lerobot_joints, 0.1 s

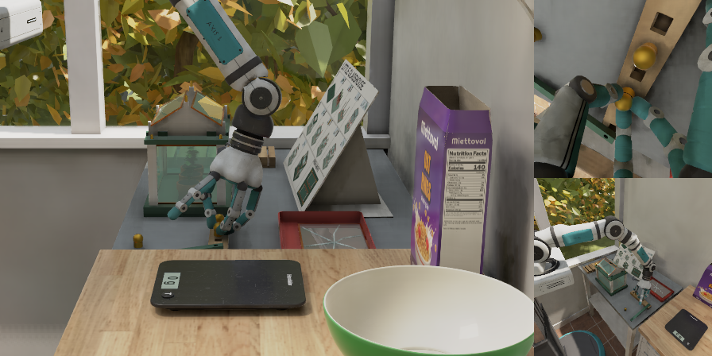R joints 11 75 68 -15 54 29, 600 -156 43, -30 -16 -94, 84 -50 -19, 13, tips 0 -14 145, 103 -33 137, 9 12 146, -8 12 146, -103 -34 137. Torso joints 912. Base. Camera 809 -1714 594, -7 96 -28, 100 8 1
{"j1.pos": 10.8, "j2.pos": 75.4, "j3.pos": 67.7, "j4.pos": -15.3, "j5.pos": 53.8, "j6.pos": 29.3, "grip.pos": 8, "thumb_x.pos": 0.0, "thumb_y.pos": -13.6, "thumb_z.pos": 145.2, "index_x.pos": 102.7, "index_y.pos": -33.5, "index_z.pos": 137.4, "middle_x.pos": 9.3, "middle_y.pos": 12.0, "middle_z.pos": 146.0, "ring_x.pos": -7.7, "ring_y.pos": 11.8, "ring_z.pos": 146.3, "little_x.pos": -103.2, "little_y.pos": -33.7, "little_z.pos": 137.2, "t1.pos": 912.4, "forward.pos": 0.0, "left.pos": 0.0, "turn_left.pos": 0.0}

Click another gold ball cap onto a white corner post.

{"j1.pos": 10.6, "j2.pos": 73.4, "j3.pos": 68.8, "j4.pos": -15.1, "j5.pos": 54.6, "j6.pos": 29.1, "grip.pos": 6, "thumb_x.pos": 0.0, "thumb_y.pos": 13.2, "thumb_z.pos": 125.5, "index_x.pos": 96.7, "index_y.pos": -31.5, "index_z.pos": 141.4, "middle_x.pos": -6.6, "middle_y.pos": -9.6, "middle_z.pos": 127.6, "ring_x.pos": 7.3, "ring_y.pos": -10.2, "ring_z.pos": 127.3, "little_x.pos": -97.2, "little_y.pos": -31.7, "little_z.pos": 141.2, "t1.pos": 912.5, "forward.pos": 0.0, "left.pos": 0.0, "turn_left.pos": 0.0}
